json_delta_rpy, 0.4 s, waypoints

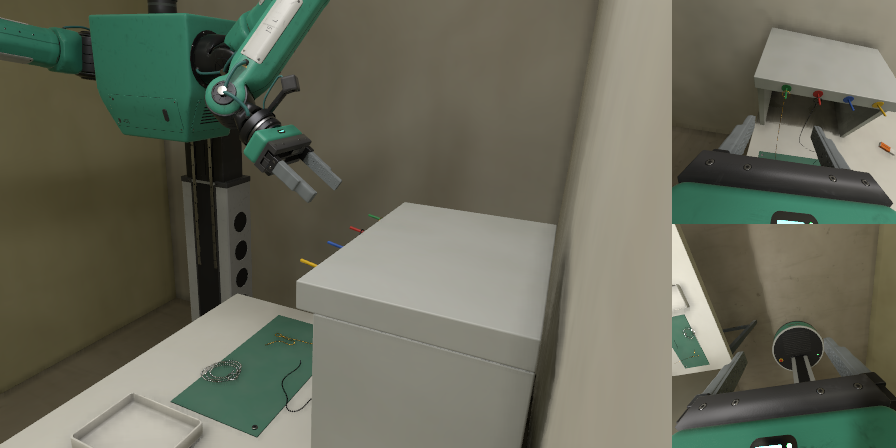R 575 56 416, 0 0 -100, 0 -100 0, 110. L 391 638 285, 0 82 -58, 100 0 -1, 80. Camera 1050 976 464, -86 -40 -31, -43 90 3

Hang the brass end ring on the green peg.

{"done": true}
